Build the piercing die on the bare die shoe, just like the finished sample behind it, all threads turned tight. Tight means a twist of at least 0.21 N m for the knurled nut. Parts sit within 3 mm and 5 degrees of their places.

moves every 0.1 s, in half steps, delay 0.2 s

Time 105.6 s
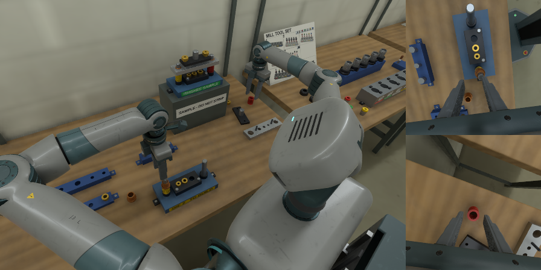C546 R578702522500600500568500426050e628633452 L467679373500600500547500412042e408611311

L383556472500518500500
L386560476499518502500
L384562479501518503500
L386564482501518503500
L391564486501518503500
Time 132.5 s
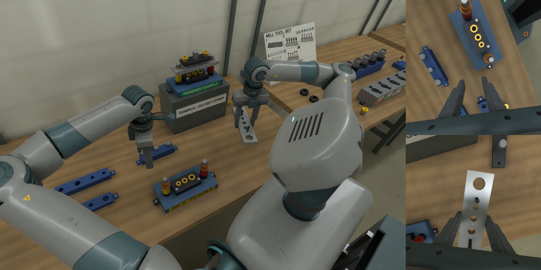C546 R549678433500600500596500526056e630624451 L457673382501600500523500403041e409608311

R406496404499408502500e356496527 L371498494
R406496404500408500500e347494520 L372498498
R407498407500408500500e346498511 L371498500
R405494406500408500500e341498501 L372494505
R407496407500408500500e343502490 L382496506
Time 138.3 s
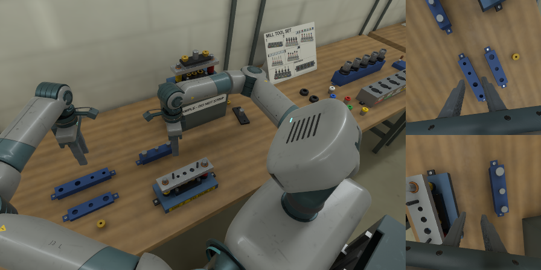C546 R480690414501600499486501599037e556632450 L406673384500600500523500403041e404612299

R468534576503528503500e495522496
R479522550504518501500e493514496
R492512525504510501500e492506497
hold
R499498502
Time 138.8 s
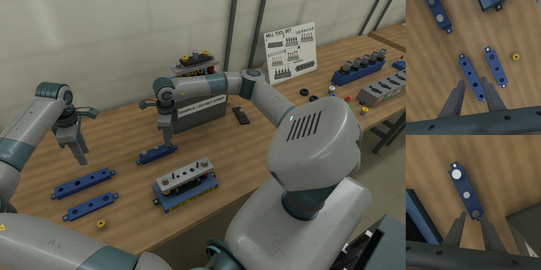C546 R473698429501600499506501600037e555636450 L406673384500600500523500403041e404612299

hold
hold
R501512498
R498526499
R500530500
R500522500
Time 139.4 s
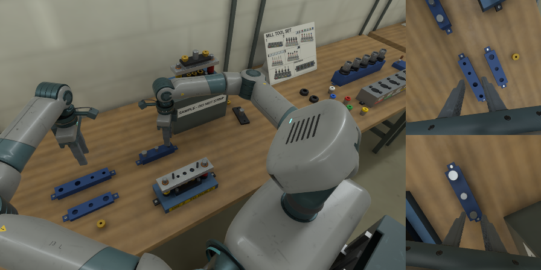C546 R473699430500600500506500600037e555636450 L406673384500600500523500403041e404613299

R503512499
hold
hold
R503498499500500500463
L503498499
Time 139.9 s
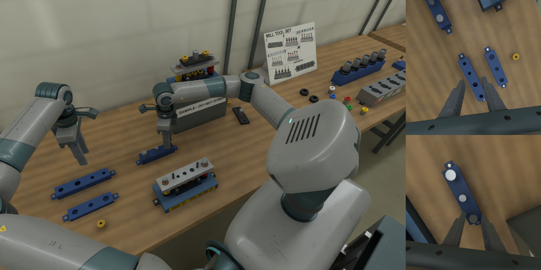C546 R472703430500600500506500600037e555638450 L406673384500600500523500403041e404613299

hold
hold
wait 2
R503486499
R503470499
R503442497
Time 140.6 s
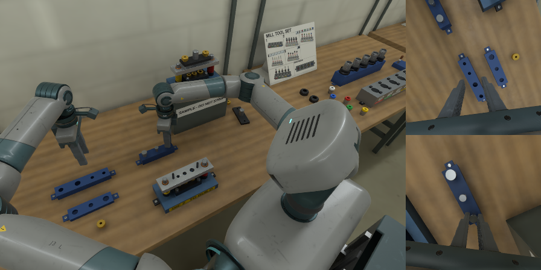C546 R473703430500600500506500600019e555638450 L406673384500600500523500403041e404613299

R505418491
R512400472
R523394451
R534404427
R542418409
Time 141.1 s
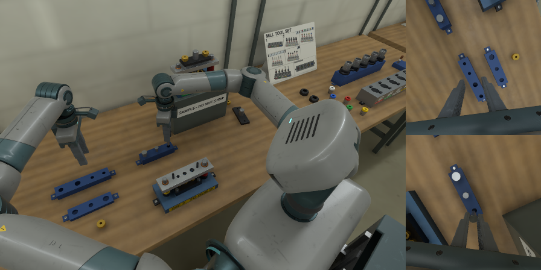C546 R474688427500600500507500600019e555629450 L406673384500600500523500403041e404613299

R550442392
R553462383498500499500e491454495
R557482378e486452491
R557494376
R555502382
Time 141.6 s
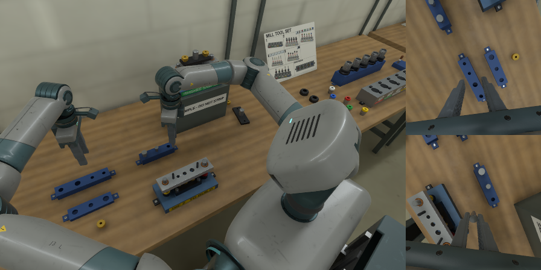C546 R483674406499600501507499600019e554618450 L406673384500600500523500403041e404612299

R547502394
R536502419
R526502443
R515500469
hold
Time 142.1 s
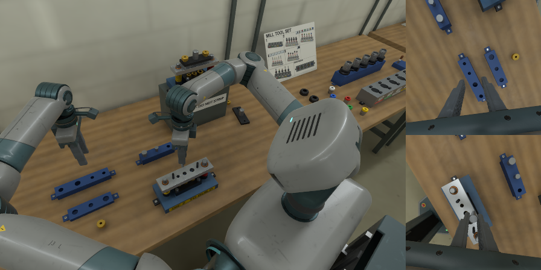C546 R492674384500600501506499600019e547616446 L406673384500600500523500403041e404612299

hold
hold
R503508499
R503516497
R503522497
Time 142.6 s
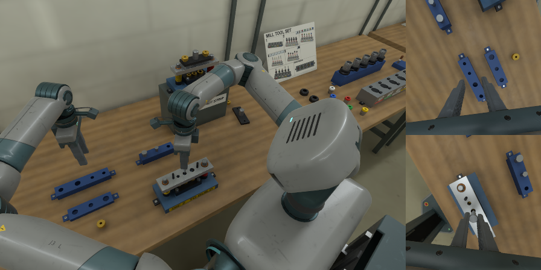C546 R493674381500600500506500600019e546616446 L406673384500600500523500403041e404612299

R503526499
R503542499
R503556499
R504552499
R503534499
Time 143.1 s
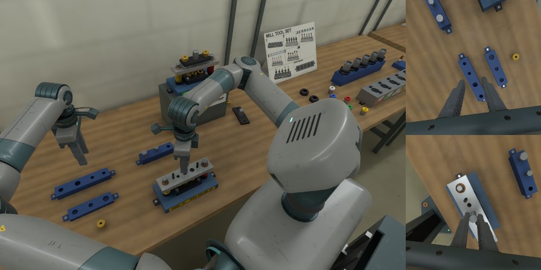C546 R493683381500600500507500600019e546622446 L406673384500600500523500403041e404612299

R503516499
hold
hold
hold
R503504499500500500510
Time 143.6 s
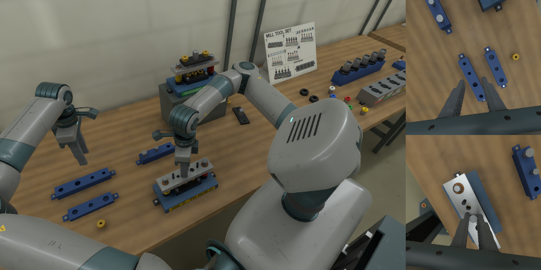C546 R493687381500600500506500600019e546625446 L406673384500600500523500403041e404612299

R503504499500500500507
Re502496501
R503500499
R503498499
R503490499
R502478501
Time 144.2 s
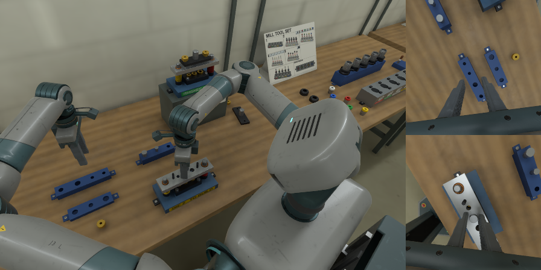C546 R493687381500600500506500600026e546624447 L406673384500600500523500403041e404612299

R496466507
R487462519500502500500
R472472539500506500500
R456486559500508500508
R442504577500510500500
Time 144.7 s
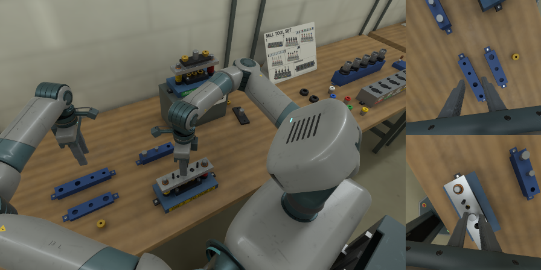C546 R492682383500600500507500600026e547621447 L406673384500600500523500403041e404612299

R432516587500510500500
R428530592502510501500
R430540592502510501500
R431548590501512503500
R432550589501512503500
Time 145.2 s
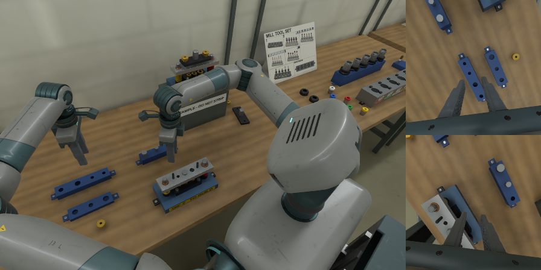C546 R478685400501600499514501599034e548625447 L406673384500600500523500403041e404612299

R435548584501510503500
R442546575503508503500
R457536557504506501500
R472526539
R485512518501502503500
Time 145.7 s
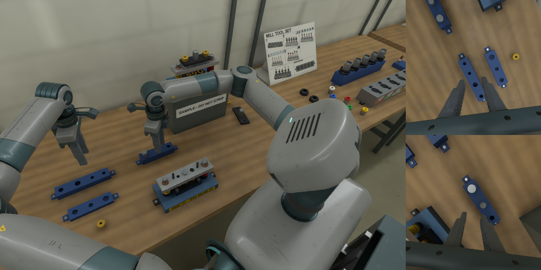C546 R464695419501600499522501598034e544631445 L406673384500600500523500403041e404612299

R496504507501502503500
hold
hold
R500512500
R500524500
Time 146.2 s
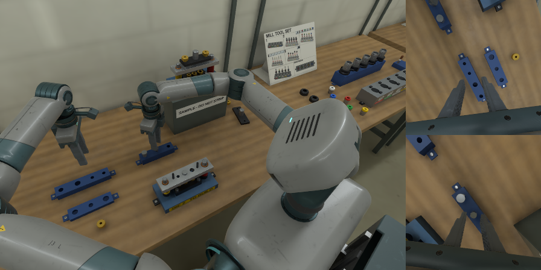C546 R461698423500600500524500597034e543632445 L406673384500600500523500403041e404612299

R501528498
R503522499
R503512499
hold
hold
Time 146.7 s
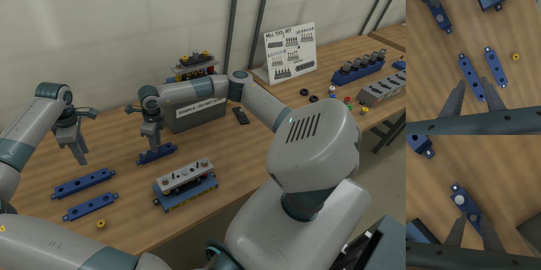C546 R461703423500600500524500597034e543634445 L406673384500600500523500403041e404612299

R503498499500500500466
hold
hold
hold
hold
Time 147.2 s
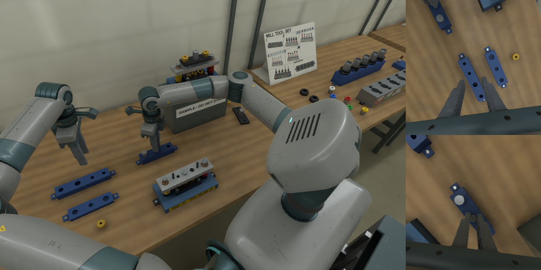C546 R461703423500600500524500597015e543635445 L406673384500600500523500403041e404612299

hold
R502486501
R503470499
R503442497
R507420492500498500500
R517402476500490500500e502442501 Le501502509
R528396455500482500500
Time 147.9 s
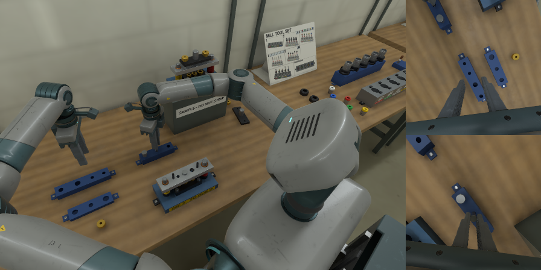C546 R461695422500600500523500597015e543630445 L406673384500600500523500403041e404612299

R543402430500474500500
R553416413500468500500
R564442399499462497500
R569464391499458497500
R571484385499456497500
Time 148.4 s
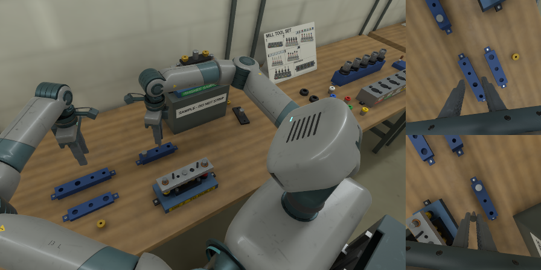C546 R469676408499600501504499600015e545618446 L406673384500600500523500403041e404612299

R571494385498456499500
R567500390498458499500
R561502402498462499500e477496486
R549502426499470497500e480498489
R533500452499480497500
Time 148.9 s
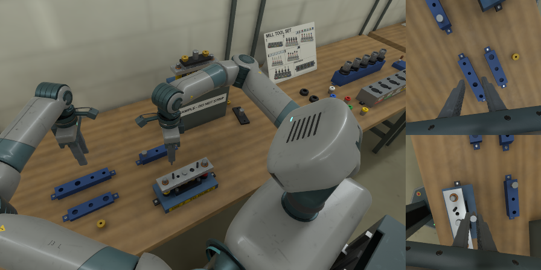C546 R484674384499600501472499596015e542617444 L406673384500600500523500403041e404612299

R518500472
hold
hold
hold
R503506499
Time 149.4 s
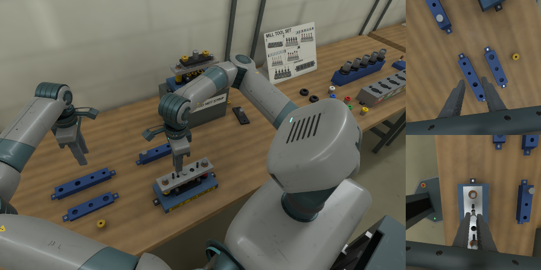C546 R487674377500600500464500593015e540617443 L406673384500600500523500403041e404612299

R504514499
R504522499
R503526499
R502542501
R503556499
R503552499
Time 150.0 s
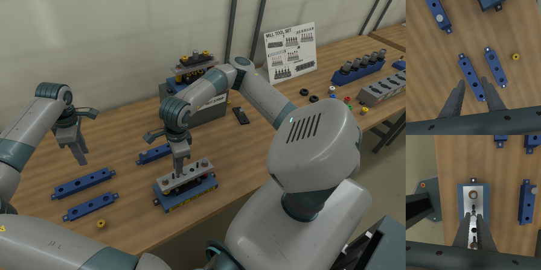C546 R488678377500600500464500593015e540620443 L406673384500600500523500403041e404612299

R503536499
R503516499
hold
hold
hold
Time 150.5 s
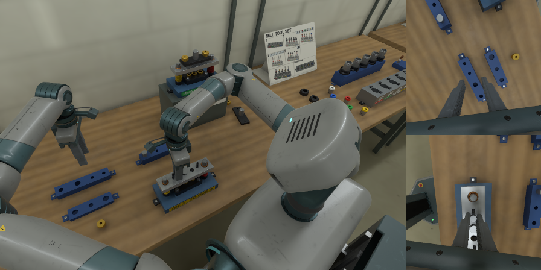C546 R487687377500600500464500593015e540626443 L406673384500600500523500403041e404612299

R504502499500500500510 L513504506
R504500499500500500508 L525510515
R502488501 L547524531
R504472501 L565534545
R511452510500504500500 L579544559e522518567
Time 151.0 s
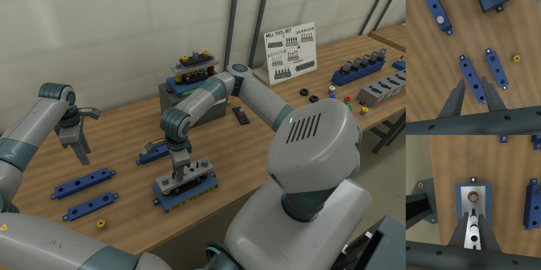C546 R488687377500600500464500593023e540626443 L409675387500600500523500403041e404613302

R524438523500512500500 L589546567
R543446547500524500500 L595548569
R560464565500532500500 L599548570
R574482580500540500500e610490548 L597548569
R579492591500544500500e624494547 L595548569
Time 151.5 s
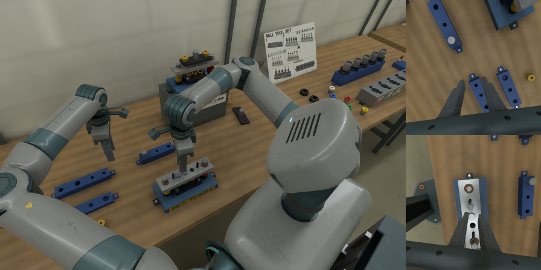C546 R494677384500600500475500597023e549619447 L428686400500600499523500403041e410618317

R580498593500548500500 L590548565
R579498595500548500519 L582544558e546528571
R577498596500548500500 L561534544e537518553
R574498597501548498500 L541522529
R573498597501548498500 L521512512
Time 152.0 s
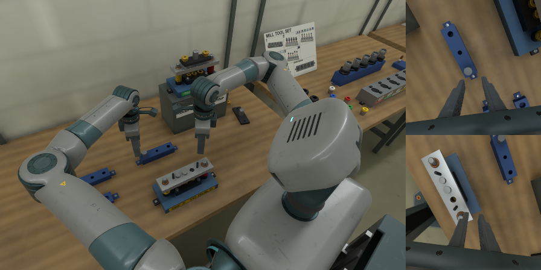C546 R511676405499600500510500599042e578619456 L447696414500600499523499403041e420624334

R570498598501546498500
R569498600501546498500
R569498600501546498500e610508493 L501498498
R567498601503548499500e605504490
R564498602502548501500e598504485
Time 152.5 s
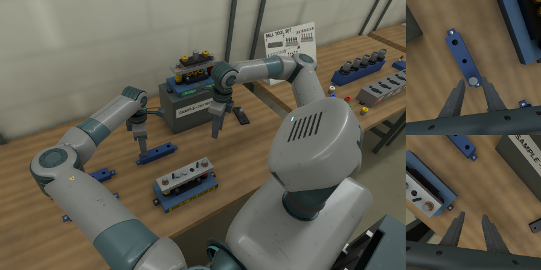C546 R527676427500600499545501589042e605621457 L449698416500600500523500403041e422624336

R564498604502548501500e586508483
R562498604503548499500e575510484
R561498606503548499500e563508483
R559498605501546498500e552502484
R557498606501546498500
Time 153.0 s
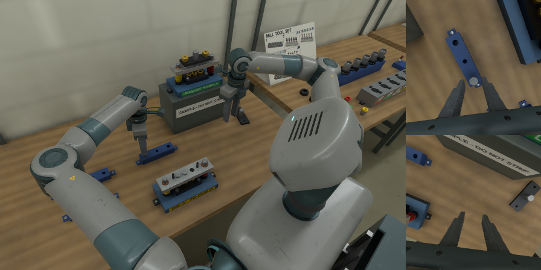C546 R541676450499600500574501567042e625622453 L449698416500600500523500403041e422624336

R556500608503546499500
R553510609503548499500
R552526609502548501500
R547550603502544501500
R543572597503540499500
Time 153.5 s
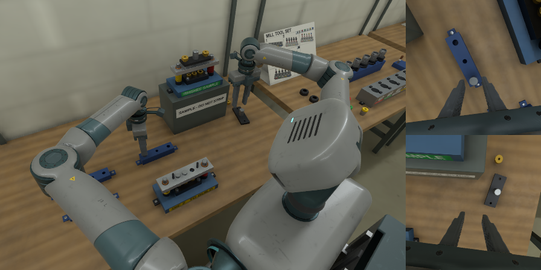C546 R554678475500600499593501537042e634624450 L449698416500600500523500403041e421625336

R535588582503534499500
R527592564504528499500
R516576539504518499500
R509554518
R501528504
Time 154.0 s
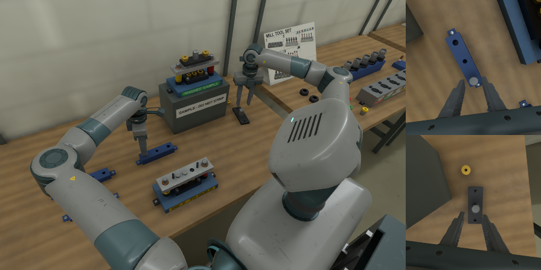C546 R561696492500600499599500512042e635630449 L449698416500600500523500403041e421625336

hold
hold
hold
hold
hold
hold
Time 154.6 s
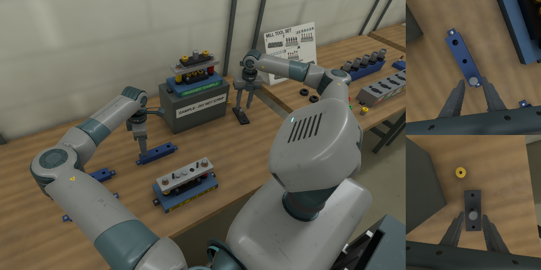C546 R562700493500600500599500511042e635631449 L449698416500600500523500403041e421625336

R499496496 L499498496
R498496495 L498498495
Re495492502
hold
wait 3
L499514497
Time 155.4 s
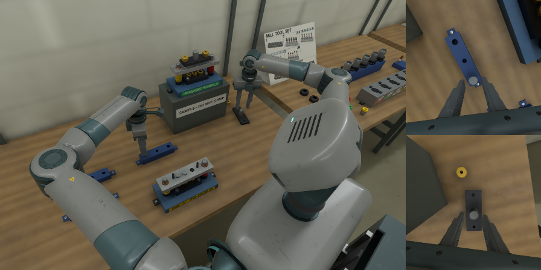C546 R561700493500600500599500511042e635630449 L449698416500600500523500403041e421625335

L499526497
L501530498
L501522498
hold
hold
hold
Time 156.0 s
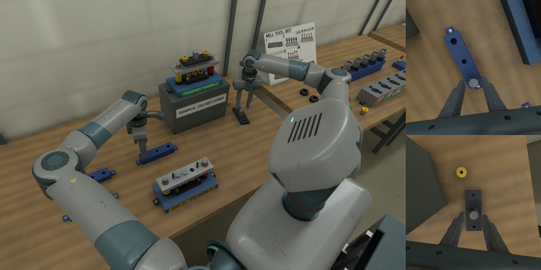C546 R561700493500600500599500511042e635630449 L449703416500600500523500403041e421628336

L499498496502500501460
hold
hold
hold
hold
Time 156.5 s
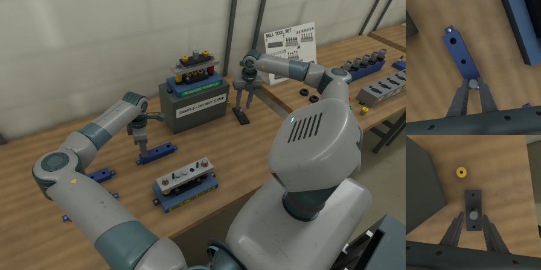C546 R561700493500600500599500511042e635630449 L449703416500600500523500403021e421628335

hold
L501488498
L501474498
L501446496
L506422494e503458503
L520404486e503442499
L538398475e503436497
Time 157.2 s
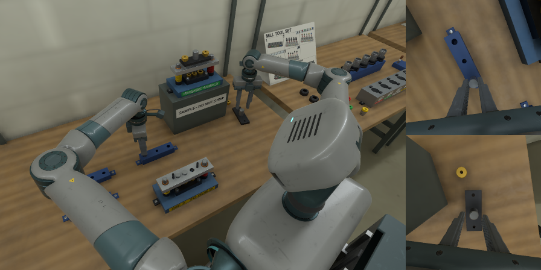C546 R561700493500600500599500511042e635630449 L449696416500600501523501403021e421624335

R501498496 L558402461
L576408452
L589424444
L597438438
L605460435e511470506
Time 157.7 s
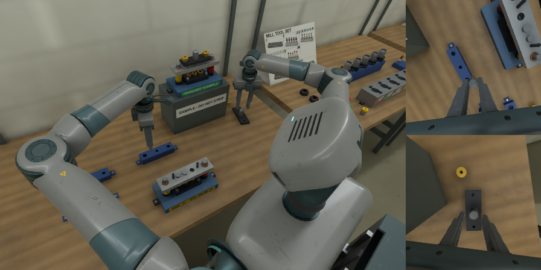C546 R561699493500600500599500511042e635629449 L462676408499600501523501403021e421611333

L610478432e514480513
L613492431e519484519
L610498432e521490524
L602504436497500497500e524490527
L592508441
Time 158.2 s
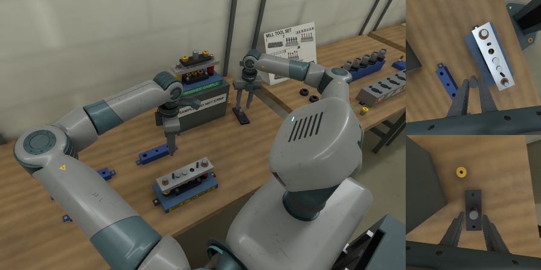C546 R561700493500600500599500511042e635629449 L485670394499600501523501403021e424605335

L571516454
L549522468
L525518483
hold
hold
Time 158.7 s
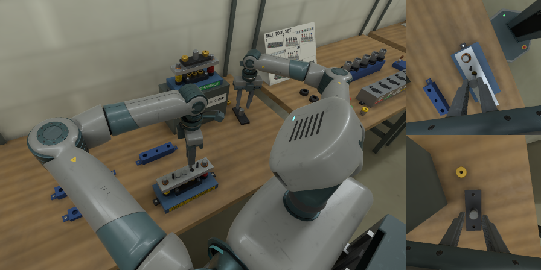C546 R561700493500600500599500511042e635629449 L499674385500600500523500403021e428605339

L501498496
hold
L501498496
L501506496502500501500
L503514497
L503520497
L501524496
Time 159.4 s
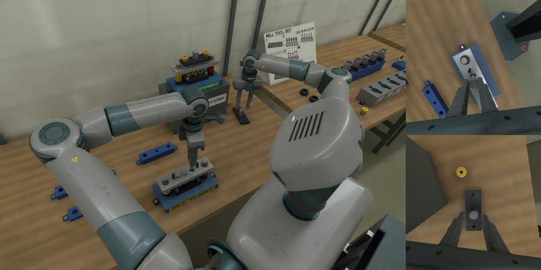C546 R561699493500600500599500511042e635629449 L500675385500600500523500403021e428606340

L499540497
L499556497
L499552496
L501536496
L501516496
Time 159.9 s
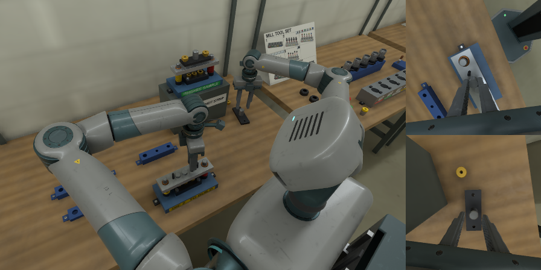C546 R561699493500600500599500511042e635629449 L500684385500600500523500403021e427612341

hold
hold
hold
R501512498500502500500 L501502496500500500510
R501528498 L501500496500500500508
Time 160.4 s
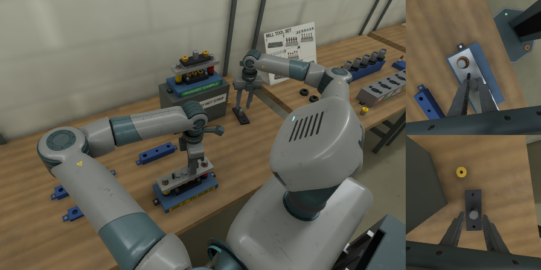C546 R561699493500600500599500511042e635629449 L500687385500600501523501403021e427614341

R501540498
R501542498
R501536498499500502500
R501528498
R501514498
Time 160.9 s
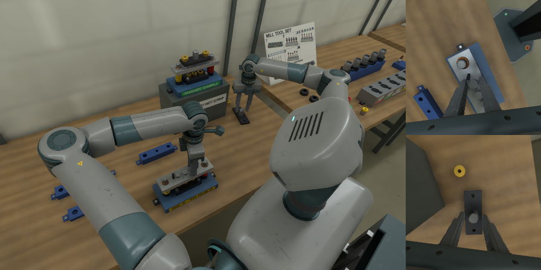C546 R561707493500600500599500510042e634632449 L500687385500600500523500403029e427614341

hold
hold
R499496496500500500460
R499496497500500500460
R499498497500500500469
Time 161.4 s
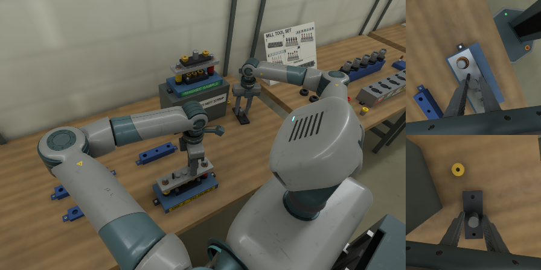C546 R562710493499600500599501510042e634633449 L500687385500600500523500403029e427614341

hold
hold
L499500497
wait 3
R501486498 L501486498
R501470498 L498472495
R499440496 L489452490500494500500
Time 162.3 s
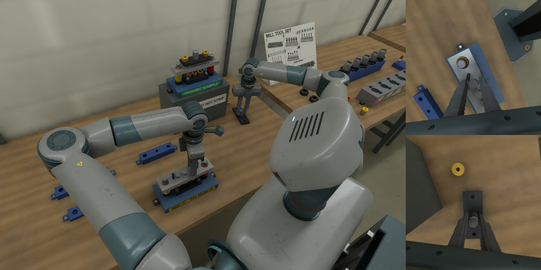C546 R561710493500600499599501510024e634633449 L500687385500600500523500403029e427614341

R496412488502502501500 L475440481500486500500
R490390469502508501500 L450446466500472500500e465462448
R481384449502514501500 L423462453500458500500
R472390429500520500500 L404482442500446500500
R464398414500526500500 L391492435500440500516
